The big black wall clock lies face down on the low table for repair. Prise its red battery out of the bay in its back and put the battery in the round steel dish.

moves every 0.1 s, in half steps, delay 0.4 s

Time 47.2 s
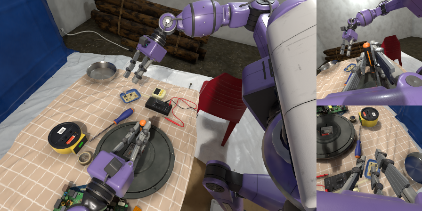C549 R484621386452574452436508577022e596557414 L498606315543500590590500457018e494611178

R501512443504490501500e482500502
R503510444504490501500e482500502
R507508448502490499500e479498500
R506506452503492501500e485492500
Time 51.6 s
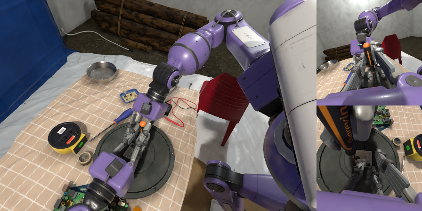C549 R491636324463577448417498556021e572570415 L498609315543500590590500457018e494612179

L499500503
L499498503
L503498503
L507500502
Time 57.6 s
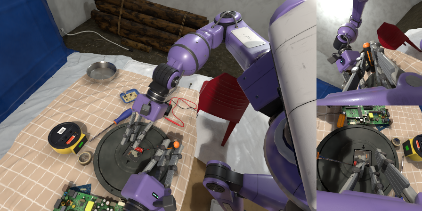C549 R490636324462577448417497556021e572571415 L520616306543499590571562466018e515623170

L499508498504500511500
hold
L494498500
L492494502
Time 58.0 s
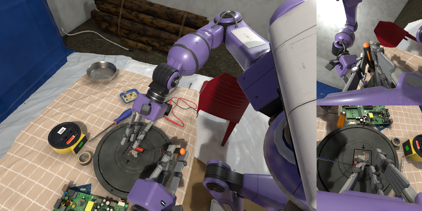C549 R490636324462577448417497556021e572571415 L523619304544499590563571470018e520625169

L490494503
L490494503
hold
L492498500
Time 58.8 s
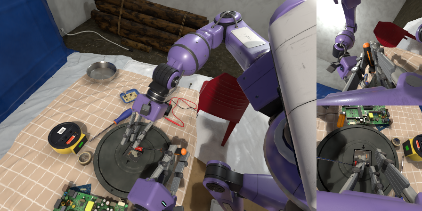C549 R490636324462577448417497556021e571571415 L523618304545499589561573470018e520625169

R503502501
R503490503
R505480503499502496500
R506482498503510491500
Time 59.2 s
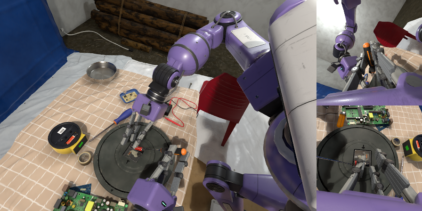C549 R490636324462577448417497556021e571571415 L523618304545499589561573470018e520625169

R503492497509520482500
R501498497512526479500
R501500496514526479500
R501500496514526479500e446528490
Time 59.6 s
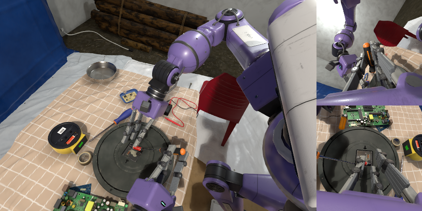C549 R492633324464578449419501558022e572569415 L522618304544500590561574471018e520625169

R501502496514528479500 L498500501
R500502494514528479500
R502502493514526479500
R500502494514526479500
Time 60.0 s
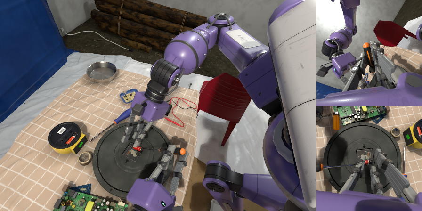C549 R492633324469588464433506574022e562575413 L522618304544500590561574470018e520625169

R502502493514526479500
R502502493514526479500
R502502493514528479500
R502502493514528479500
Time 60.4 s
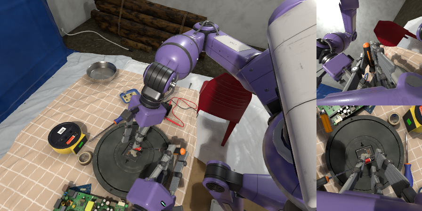C549 R492633322478595480450507587022e548581408 L522618304544500590561574471018e520625169

R502502493514526479500
R500502494512520484500e455500470
R501502496507514487500
R501500497505508494500
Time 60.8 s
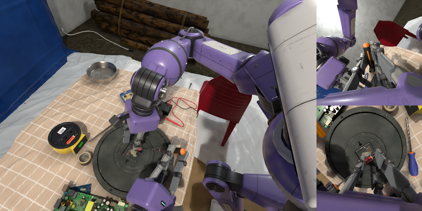C549 R492633321489599492468504595022e537584402 L522618304544500590561574471018e520625169

hold
R500500500500500500500
hold
hold
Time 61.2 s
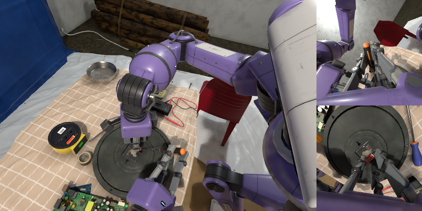C549 R493633320500600500482500598022e527585396 L522618304544500590561574471018e520625169

R499506498
R501512496
R503520495
R502522499
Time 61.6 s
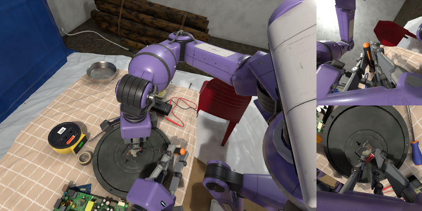C549 R493633320500600500482500598022e527585396 L522618304544500590561574471018e520625169

R500522500
R500518500
R500512500
R500506500
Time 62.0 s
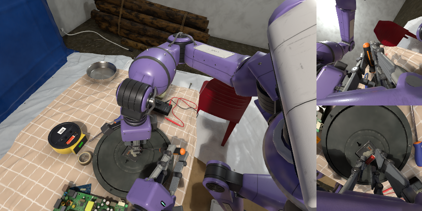C549 R493636319500600500482500598022e527586395 L522618304544500590561574471018e520625169

hold
R500502500
R500502500500500500486
hold
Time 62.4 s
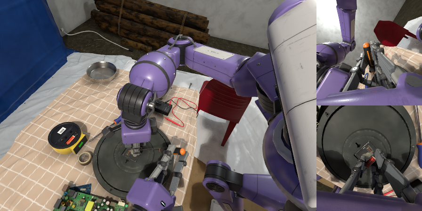C549 R493640319500600500482500598022e528588395 L522618304544500590561574471018e520625169

hold
hold
hold
hold
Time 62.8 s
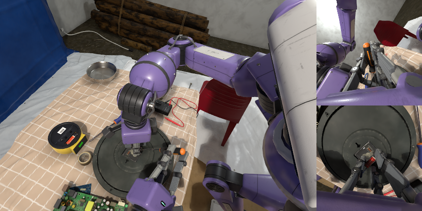C549 R493640319500600500482500598022e528588395 L522618304544500590561574471018e520625169

hold
R500500500500500500496
hold
hold
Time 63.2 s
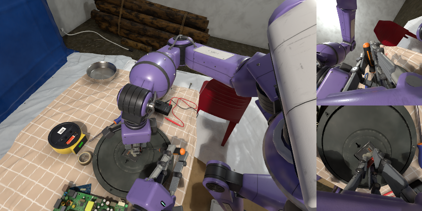C549 R493640319500600500482500598010e528588395 L522618304544500590561574471018e520625169

R501496502 L504498499
R501492502 L509496495
R502486499 L514490491
R502480499 L516484491
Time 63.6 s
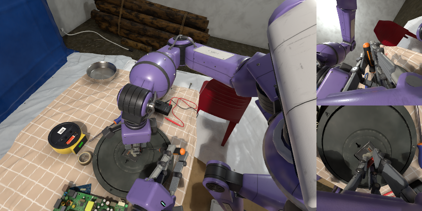C549 R493640319500600500482500598010e528588395 L522618304544500590561574471018e520625168

R502472499 L515482489
R502470499 L515480487
R502480499 L508488491
L503496497
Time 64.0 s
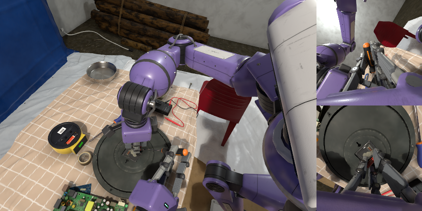C549 R493637319500600500482500598010e528587395 L524616303544500590560574471018e521623167

L500500500
hold
hold
hold
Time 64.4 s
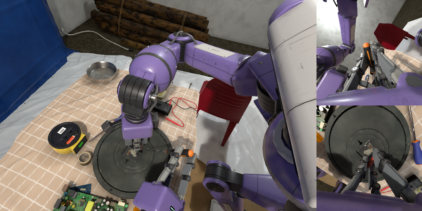C549 R494633319500600500482500598010e527585395 L526613301544500590560574471018e521621164

hold
L502498499
hold
hold
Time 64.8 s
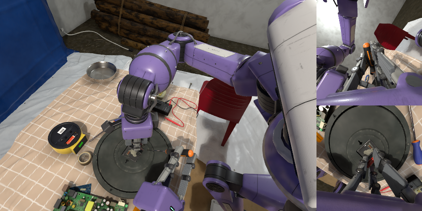C549 R494633319500600500482500598010e527585395 L526613301544500590560574471018e521621164

hold
R493490511 L498488494
R486478523 L494474487498498501500
R480466538 L481468487492496500500
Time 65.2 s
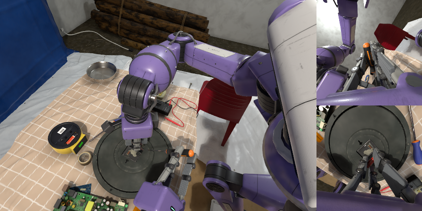C549 R494633319500600500482500598010e527585395 L526613301544500590560574471018e521621164

R477460547 L468472493485494500500
R470462558501502502500 L457486503477492501500
R464470566503504503500 L449500512471488501500
R459482576504506505500 L444506515467486502500
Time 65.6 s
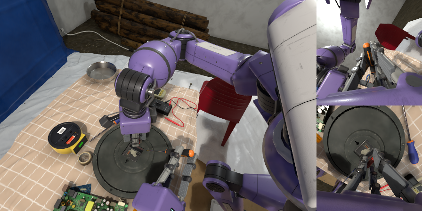C549 R492630322500600500482500598010e528583397 L525609299543501590561574470018e521618163

R456490585507510508500 L442508514465486503500
R453496590507512510500e539478523 L440510515465486503500
R453500590507512510500e536478520 L440510515465486503500
R453502590507510510500 L442508514465486501500
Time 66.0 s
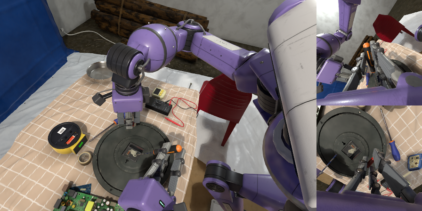C549 R484622338498600501485498599010e536576403 L514608301535522591563566460018e503596161

R453502590507510510500 L441508512463484501500
R453500590507512510500 L440510515463484501500
R453500590507512510500 L442508514465486503500
R451502591507510510500 L453506511473488502500
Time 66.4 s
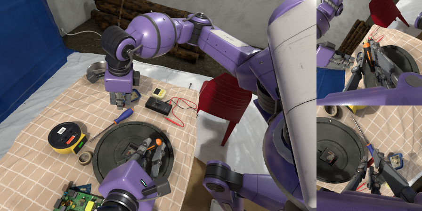C549 R473622358491599507494493600010e543572407 L501610304526546585567555450018e490580167

R453502590507510510500 L467504508482492502500
R453502590507512510500 L485502505490496501500
R451502591508512512500 L496500501496498499500
R452504588508510512500 L500500500
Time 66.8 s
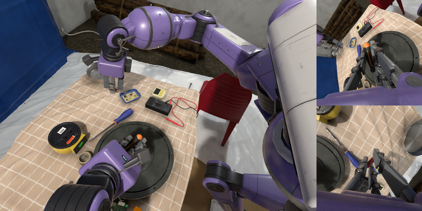C549 R463622378486598512503488599010e546570408 L489611307517566573571543445018e481579178

R454508586507510510500
R458516578506508506500
R463520568
R467526561
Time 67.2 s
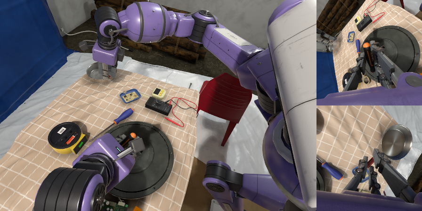C549 R454622396481597518511484598010e546571408 L487612307515570570573540444018e478579180

R469530556
R474526544
R480518531
R490510514
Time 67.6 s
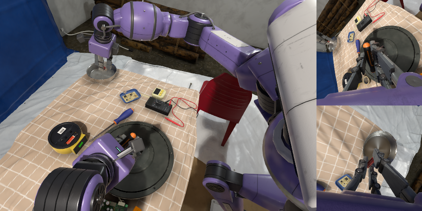C549 R445625412479595521516482597010e543573407 L487612307515570570573540444018e478579180

hold
hold
hold
R498504501 L494506521492498502500
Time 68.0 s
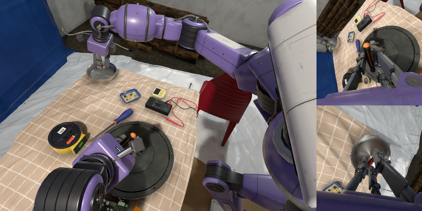C549 R440630422478595521516482597010e538575404 L487612307515570570573540444018e479579180

R498506501500502500500 L488512542484494501500
R499510503 L479518567475490501500e442514610
R501510502 L474520584469488501500e438508637
R501512504 L474522590467486502500e447498653
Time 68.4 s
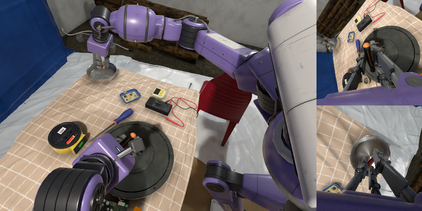C549 R440630422478595522516482597010e538576404 L486612309515571569573540444018e477580183

R499514504 L474522590465486503500
R499512503 L472522591466486504500
R501514502 L472522593468486504500
R501514504 L472522593468486504500
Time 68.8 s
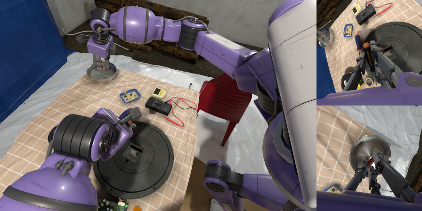C549 R440633422478595522517481597010e538576404 L482616323511582556577529443018e467583203

R501514504 L472522591468486504500
R501514502 L472524591468486504500
R500514500 L473526588468486504500
R500514500 L477530574471486503500e552474632
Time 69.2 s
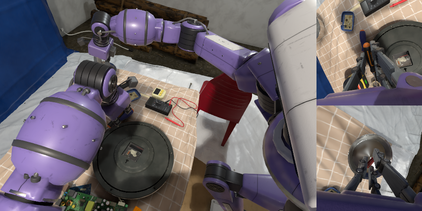C549 R440636422478595522517482597010e538577404 L476621343505594533582515445018e462580237

R500514500e500500500 L484536557476490503500
R500512500e500500500 L489542537489494504500
R499510503e497502499 L492546521497498503500
R500512500 L494548508
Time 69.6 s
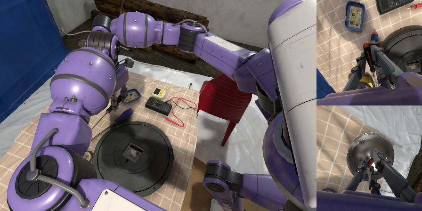C549 R440639423478595522517482597010e538579403 L469628364502600505588501452018e471573277

R500510500 L499550504
R500508500 L500548500
R500508500 L500546500
R500508500 L500534500
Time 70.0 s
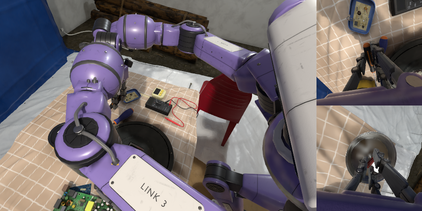C549 R440642423478595522517482597010e537579403 L468637370500600499589499454018e478575286

R500506500500500500514 L500520500500500500515
L500508500500500500510
R499502498
hold
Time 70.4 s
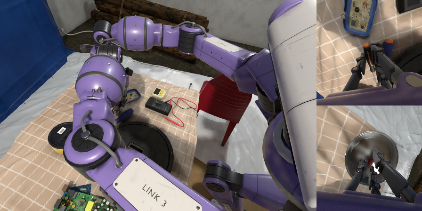C549 R440644423478595522517482597010e537580403 L468646370500600500589500454018e479580287

hold
hold
hold
hold
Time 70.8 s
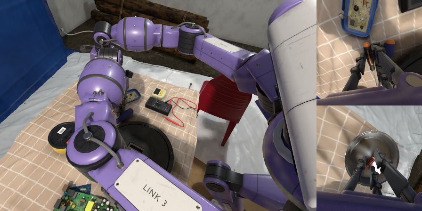C549 R440644423478595522517482597023e537580403 L468648370500600500589500454027e479581287

R502484499 L500484500
R504466499 L500466500
R504444501 L501444497
R506430500 L503434495502500499500e484462490
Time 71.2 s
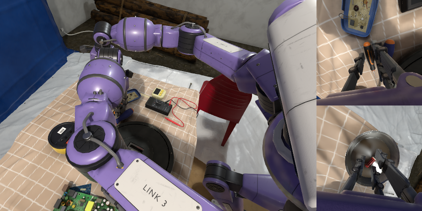C549 R440644423478595522517482597024e537580403 L468648370500600500589500454028e479581287

R512426498 L503432489506502505500
R520428502498498501500 L505440477509504510500
R527438506497494505500 L507450470517506514500
R534448508495488510500 L510460465524508517500
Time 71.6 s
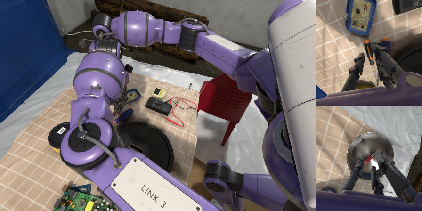C549 R441633423478595522517481597024e539576404 L468637370500600501589500454028e477575285

R541460510490480516500 L513464460527508519500
R546466513488476521500 L513464456527510519500
R555470514488474523500 L515466455527510519500e472494412
R559472515488472523500 L513468456527508519500
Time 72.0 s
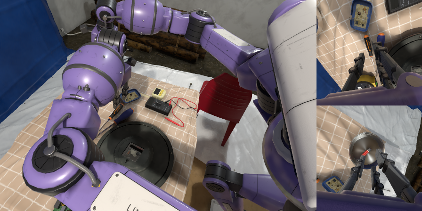C549 R446621423474595520514483598024e544571407 L469627364491599511587513452028e471572276

R562474516488472523500 L512472465521508514500
R562476516488472523500 L509482476514506510500
R562476516486472521500 L505490488
R560474517488474521500
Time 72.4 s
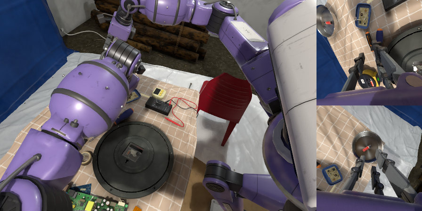C549 R456613426458590507498491600024e563563414 L472619355477592533579537452028e463571256

R547478517491480518500 L500500500500500500500
R534484515493486513500
R519492509496492508500
hold
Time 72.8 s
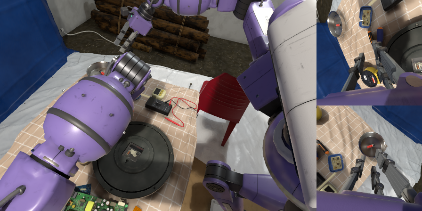C549 R470608429444582489478498598024e583547413 L474615350473587542575546453028e461571246

hold
hold
hold
R500500500
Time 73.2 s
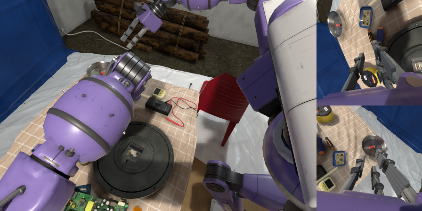C549 R476605431438576481469499595024e589538410 L474615350472587542575547453028e461571246

hold
hold
hold
hold
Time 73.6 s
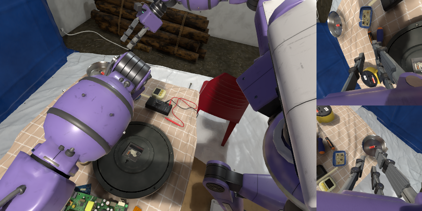C549 R476605431438576481469500595024e589538410 L474615350473587542575547453028e461571246

hold
hold
hold
hold
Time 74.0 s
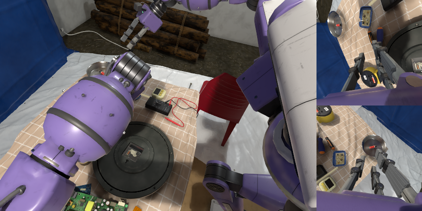C549 R476605431439576481469500595024e589538410 L474615350472587542575547453028e461571246

hold
hold
hold
hold
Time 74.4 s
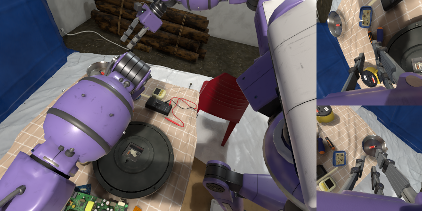C549 R476605431439576481469500595024e589538410 L474615350472587542575547453028e461571246

hold
hold
hold
hold
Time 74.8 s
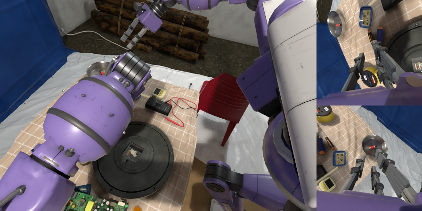C549 R476605431439576481469500595024e589538410 L474615350472587542575547453028e461571246

done
